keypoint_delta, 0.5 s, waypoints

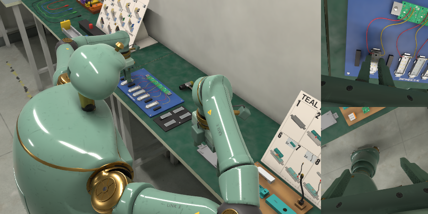R 97 712 669, 0 100 0, 40 0 -91, 110. L -203 1013 1480, 6 100 -7, 54 -9 -84, 17. Base. Camera 1041, -3 63 78, 100 4 0

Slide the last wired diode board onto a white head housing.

R500500500 L507500489493505511481498528 B500500500
